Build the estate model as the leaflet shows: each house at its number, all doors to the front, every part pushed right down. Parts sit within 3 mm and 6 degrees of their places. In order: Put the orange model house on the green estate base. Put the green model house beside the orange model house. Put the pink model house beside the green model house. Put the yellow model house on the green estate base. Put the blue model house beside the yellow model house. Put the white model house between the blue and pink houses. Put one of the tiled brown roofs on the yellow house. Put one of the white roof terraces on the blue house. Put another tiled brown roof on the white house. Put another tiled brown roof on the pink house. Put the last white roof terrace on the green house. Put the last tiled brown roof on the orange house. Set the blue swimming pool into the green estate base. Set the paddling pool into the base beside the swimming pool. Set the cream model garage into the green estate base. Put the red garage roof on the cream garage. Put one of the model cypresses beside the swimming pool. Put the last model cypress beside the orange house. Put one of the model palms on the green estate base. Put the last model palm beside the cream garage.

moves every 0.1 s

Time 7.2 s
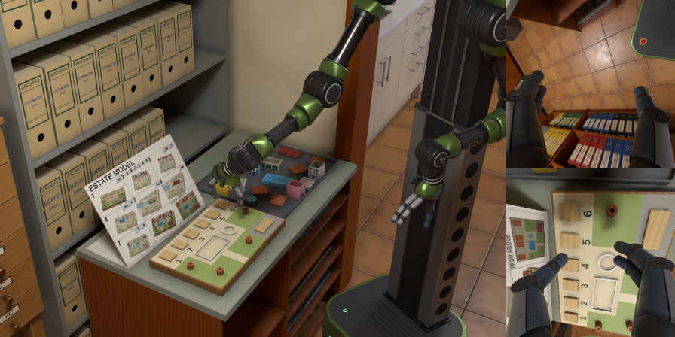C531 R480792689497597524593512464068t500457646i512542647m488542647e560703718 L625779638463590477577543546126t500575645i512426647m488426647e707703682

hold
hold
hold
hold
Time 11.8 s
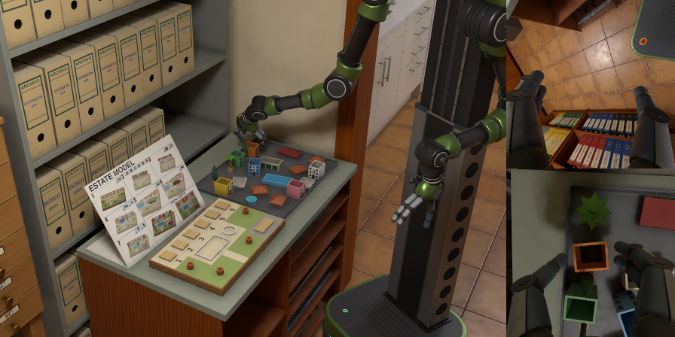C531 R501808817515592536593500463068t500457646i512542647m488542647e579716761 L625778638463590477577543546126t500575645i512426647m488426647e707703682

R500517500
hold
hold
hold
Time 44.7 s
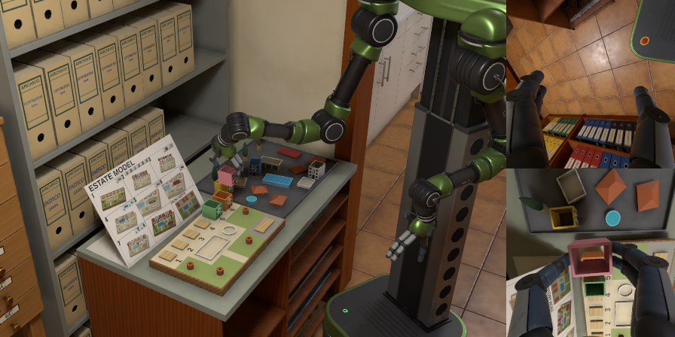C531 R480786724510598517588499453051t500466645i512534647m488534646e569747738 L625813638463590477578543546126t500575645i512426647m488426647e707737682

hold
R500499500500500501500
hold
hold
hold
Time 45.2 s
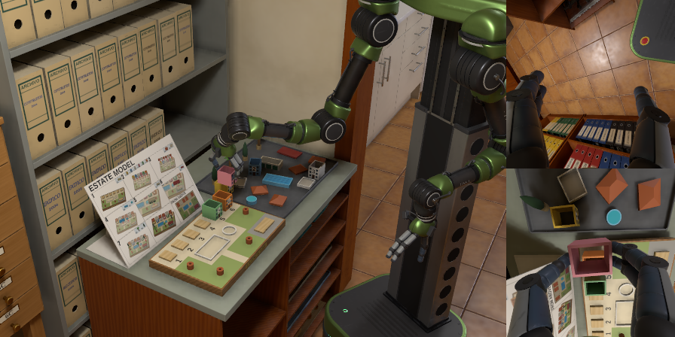C531 R479786724509598517588500453051t500466645i512534647m488534646e568747737 L625813637463590477578543546126t500575645i512426647m488426647e707738682

hold
R502499500
hold
R502499500
R502499500
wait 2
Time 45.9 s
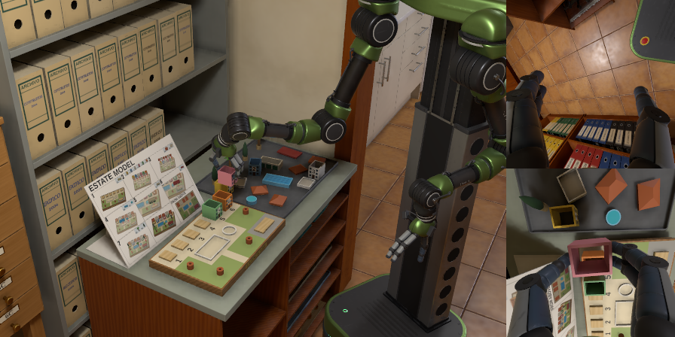C531 R480786723509598517588500453051t500466645i512534647m488534646e569747737 L625813638463590477578543546126t500575645i512426647m488426647e707738682

hold
B503502500
B511507499
B524515498
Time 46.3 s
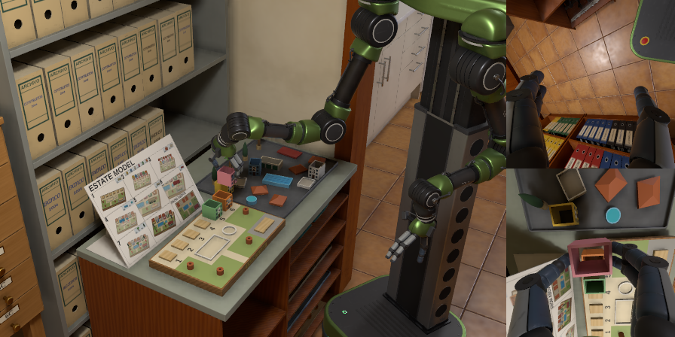C531 R479786722509598517588500453051t500466645i512534647m488534646e568747736 L624813635463590477577544546126t500575645i512426647m488426647e706738680

R500500497 B535523497
B544529496
B549532495
B551533495
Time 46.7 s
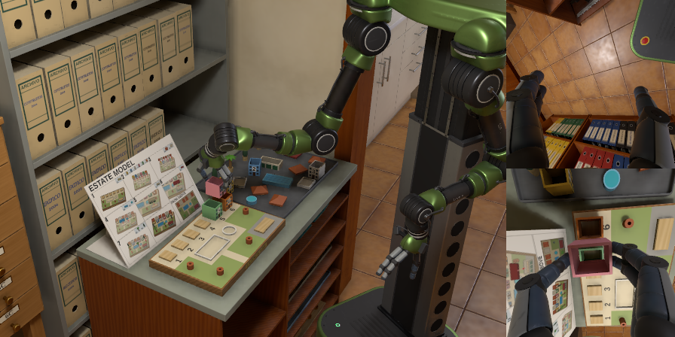C531 R468786702509598517588500452051t500466645i512534647m488534646e559747718 L613813614463590478578543545126t500575645i512426647m488426647e696738661

B548531496
B543528496
B534522497
B523515498
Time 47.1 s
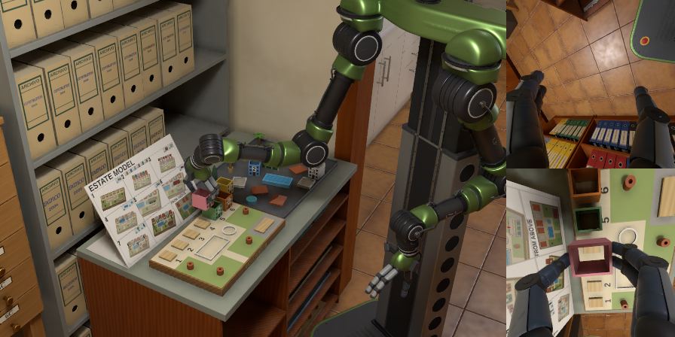C531 R459786685510598518587500451051t500466645i512534647m488534646e550747699 L602813595463590479579543544126t500575645i512426647m488426647e686737640

B511507499
hold
hold
hold
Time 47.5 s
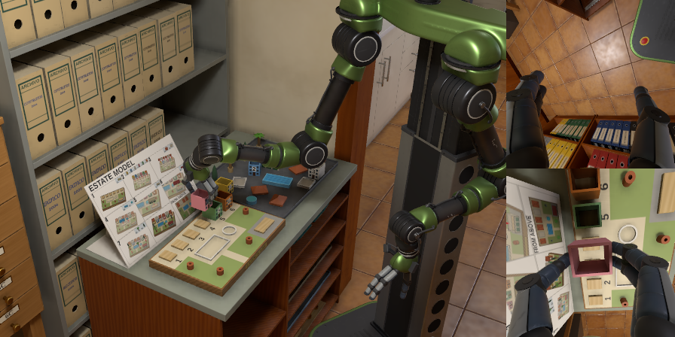C531 R459786685509598517587500451051t500466645i512534647m488534646e548747696 L602813595462590478579544544126t500575645i512426647m488426647e685737637

hold
hold
hold
hold
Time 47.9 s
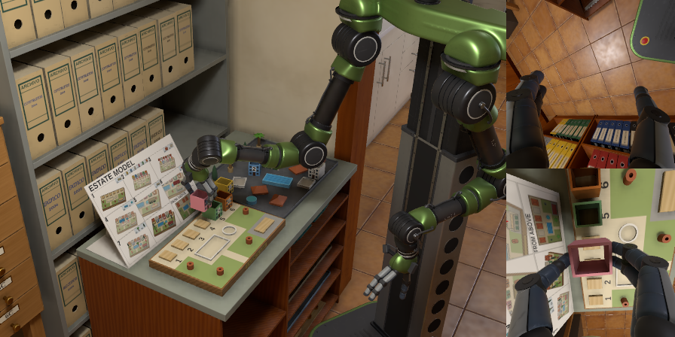C531 R458786684510598517587500451051t500466645i512534647m488534646e548747696 L602813594463590479579543544126t500575645i512426647m488426647e684738637

hold
hold
hold
hold
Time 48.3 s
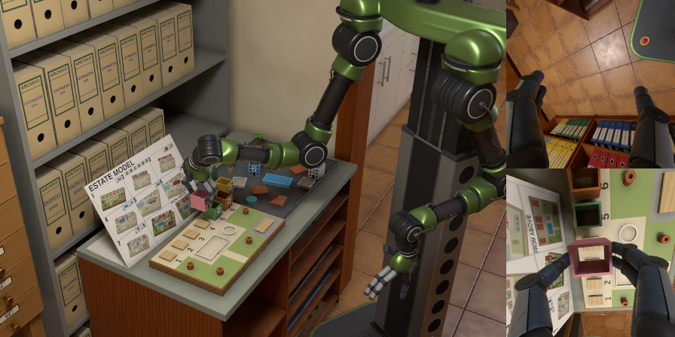C531 R459786685509598517587500451051t500466645i512534647m488534646e548747696 L602813595462590478579543544126t500575645i512426647m488426647e684737637

L500500500
R501501500 L501500500
R501506501
R501517501
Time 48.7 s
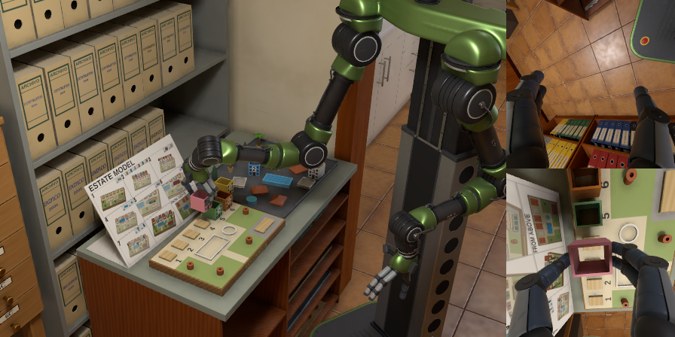C531 R458787684509598517587500451051t500466645i512534647m488534646e548747696 L602813595462590478579543544126t500575645i512426647m488426647e684738637

R501532501
R501540501
R501536501
R501525501500500500500
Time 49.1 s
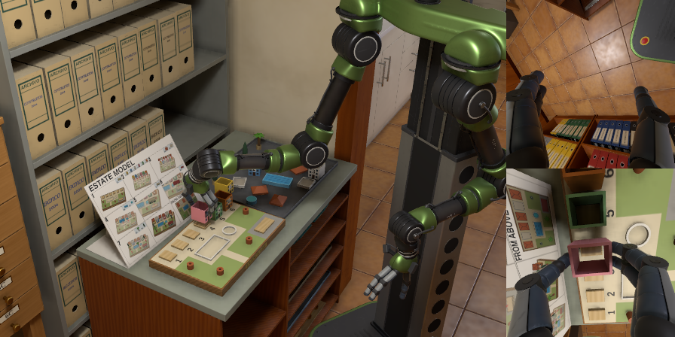C531 R458799685510598517587500451051t500466645i512534647m488534646e549748696 L602813595462590478579543544126t500575645i512426647m488426647e684738637

R501513500
R501506500
R501503500
hold
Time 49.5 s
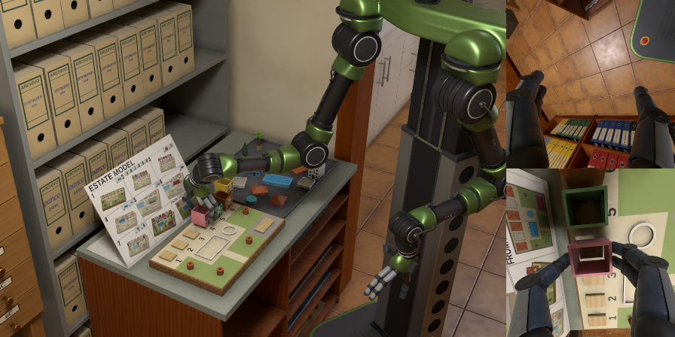C531 R458802685510598517587500451051t500466645i512534647m488534646e549748696 L602813595462590478579543544126t500575645i512426647m488426647e684737637

hold
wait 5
R500499501
hold
hold
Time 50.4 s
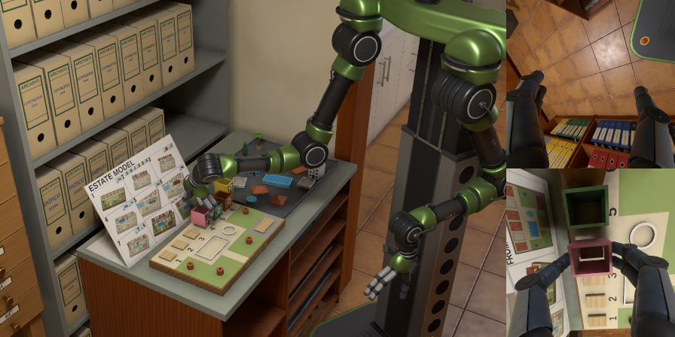C531 R458802685510598517587500451051t500466645i512534647m488534646e549748696 L602813595462590478579543544126t500575645i512426647m488426647e684738637

hold
hold
R501500500500501500500
hold
R501502500
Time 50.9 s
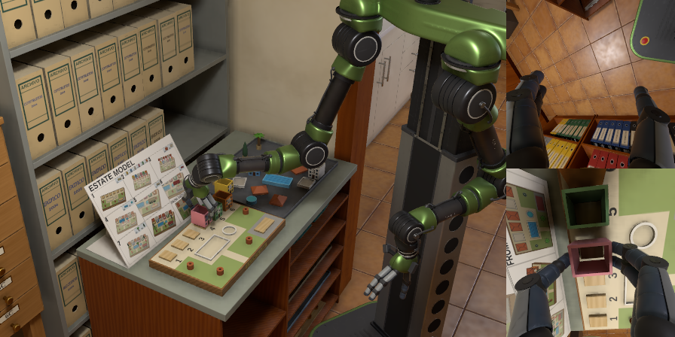C531 R458803685510598517587500450051t500466645i512534647m488534646e549748696 L602813595462590478579543544126t500575645i512426647m488426647e684737637

R501503500501501500500
R501504501
R501504500
R501505500
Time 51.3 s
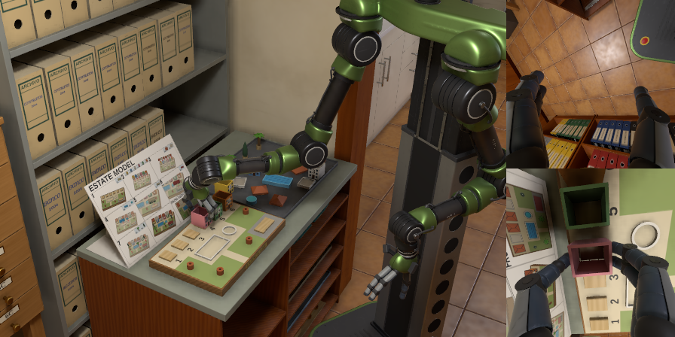C531 R458804685510598518586500449051t500466645i512534647m488534646e548747696 L602813595462590478579543544126t500575645i512426647m488426647e684738637

R501505500
R501505501
R501506501
hold
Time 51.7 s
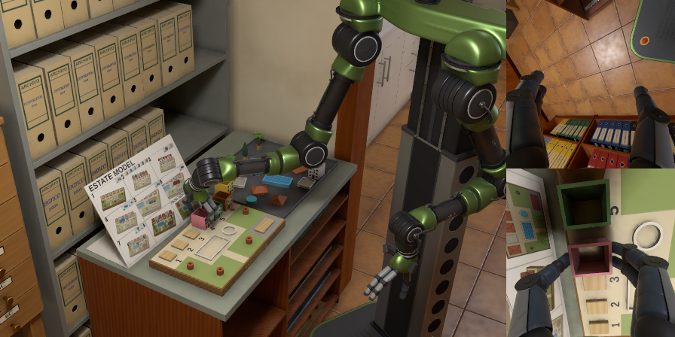C531 R458806685510598518586500450051t500466645i512534646m488534646e548747696 L602813595462590478579543544126t500575645i512426647m488426647e684738637

R500502500
hold
hold
hold
R500500500
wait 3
Rt500508499i500492499m500492499
Rt500502500i500498500m500498500
Rt500499500i500501500m500501500
Rt500498500i500502500m500502500
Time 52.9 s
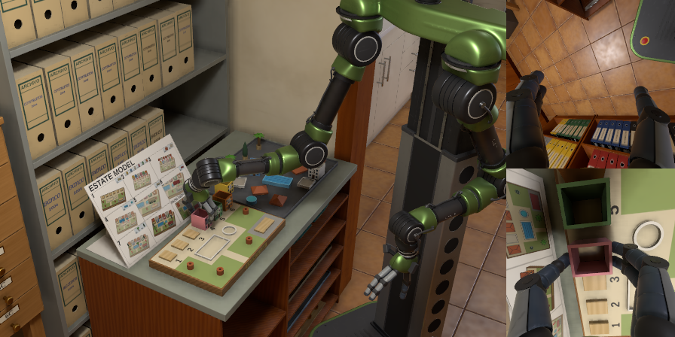C531 R458806685510598518586500450053t500465645i512535647m488535646e548747696 L602813595462590478579543544126t500575645i512426647m488426647e684738637

Rt500497500i500503500m500503500
R501499501t500495500i500504500m500504500
Rt500493500i500506500m500506500
Rm500504500
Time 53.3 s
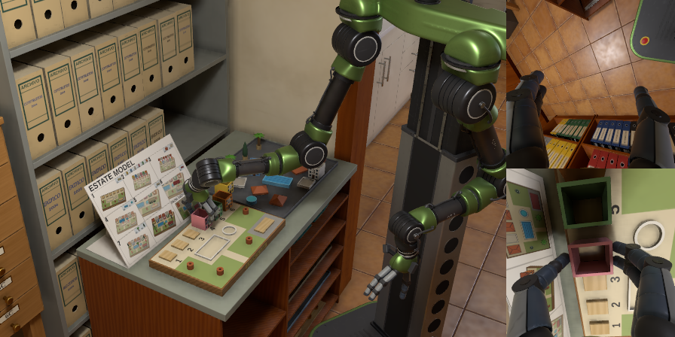C531 R458806685510598518586500450062t500460645i512539647m488539646e548747696 L602813595462590478579543544126t500575645i512426647m488426647e684738637

Ri500503500
hold
R501498500
R501494500
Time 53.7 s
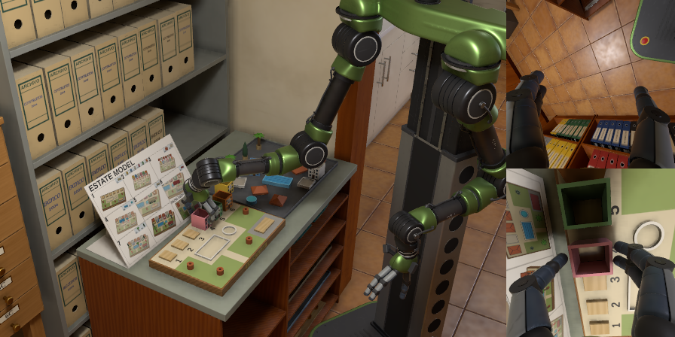C531 R458806685510598518586500449068t500457645i512542647m488541646e548747696 L602813595462590478579543544126t500575645i512426647m488426647e684738637

R501487500t500500501
R502474501499500500500
R503466505499500501500
R506468519498499502500
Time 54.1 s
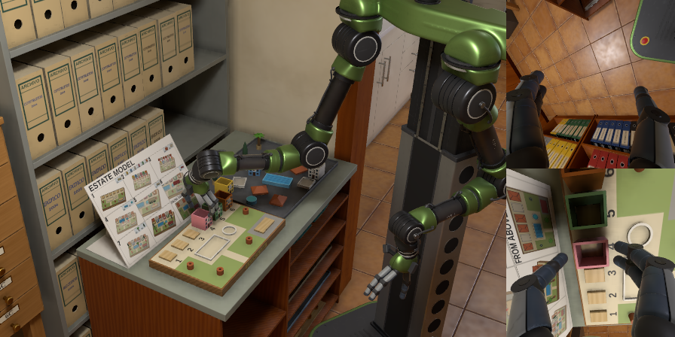C531 R458798686509598517586500450068t500457646i512542647m488541646e549748697 L602813595462590478579543544126t500575645i512426647m488426647e684737637

R511478535497499503500
R516489553495499505500
R520496566494499506500
R522498574494498507500
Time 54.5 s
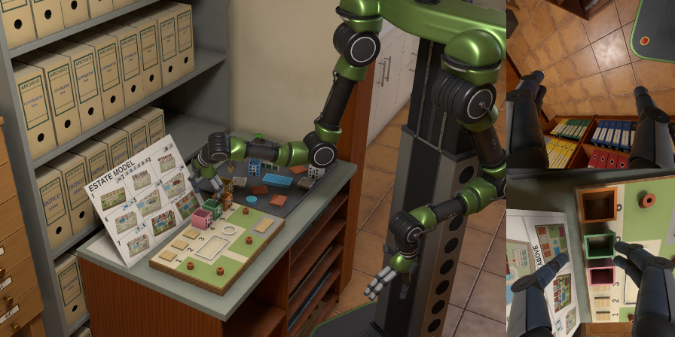C531 R463794703504599511587502451068t500457646i512542647m488541646e558751703 L602813595462590478579543544126t500575645i512426647m488426647e684737637

R522499576495498507500
R523499576496498507500
R523499575496498507500
R522499573496498505500
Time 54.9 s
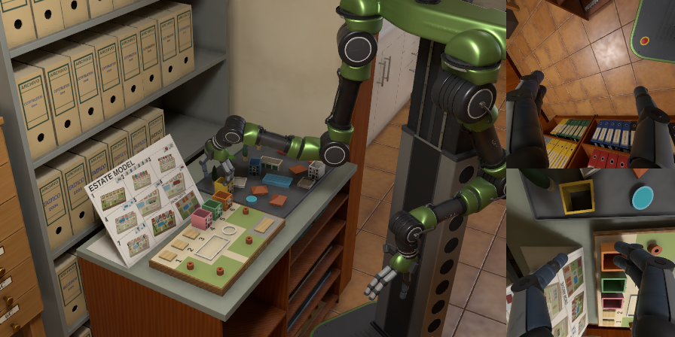C531 R470794729496600505588506453068t500457646i512542647m488541646e571754709 L602813595462590478579543544126t500575645i512426647m488426647e684738637

R520500567497498504500
R515501551498499503500
R510504533500499503500
R505515516499500500500
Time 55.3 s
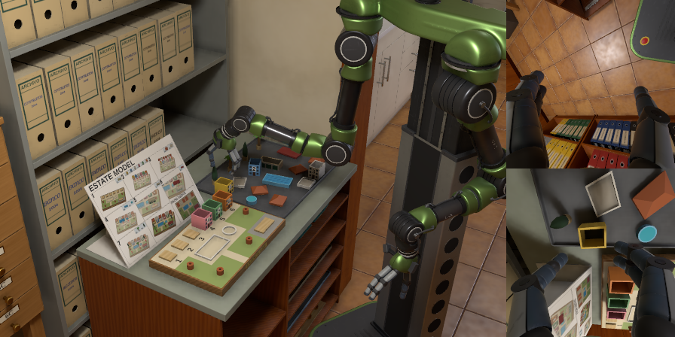C531 R474795746492600502588508454068t500457646i512542647m488541646e575754711 L602813595462590478579543544126t500575645i512426647m488426647e684738637

R502525506499500496500
R500527501498500493500
R500521500498500493500
R500512500
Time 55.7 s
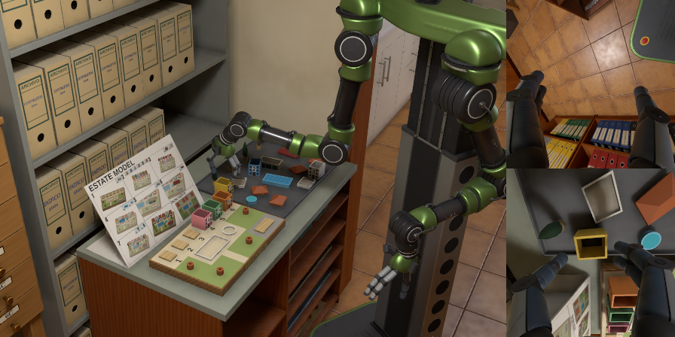C531 R474803747499600500589501454068t500457646i512542647m488541646e573754712 L602813595462590478579543544126t500575645i512426647m488426647e684738637

hold
hold
hold
hold
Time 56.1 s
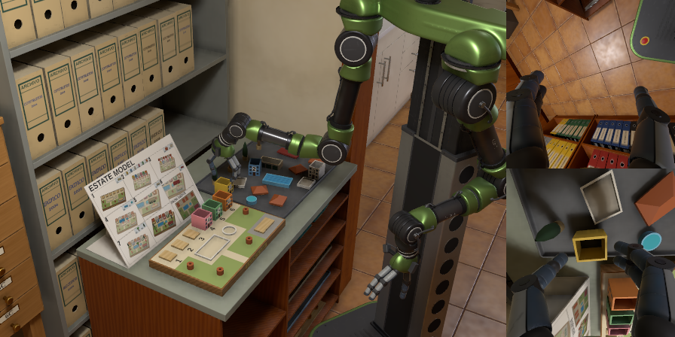C531 R475804747500600499589500454068t500457646i512542647m488541646e572754712 L602813595462590478579543544126t500575645i512426647m488426647e684738637

R500500499501500501500
R500502499501500502500
R501511499501500501500
R501519499
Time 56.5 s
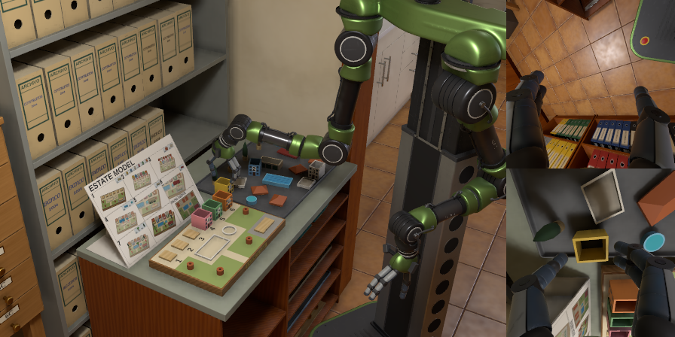C531 R474806746499600500589501454068t500457646i512542647m488541646e573754712 L602813595462590478579543544126t500575645i512426647m488426647e684738637

R501523499500500499500
R501520500
R500513500
hold
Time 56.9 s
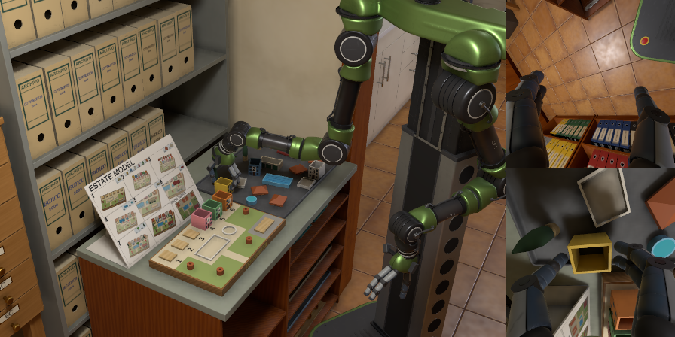C531 R474812746500600500589500454068t500457646i512542647m488541646e572754712 L602813595462590478579543544126t500575645i512426647m488426647e684738637

hold
hold
Rt500504500i500496500m500496500
Rt500512500i500488500m500489500
Rt500501500i500499500m500499500
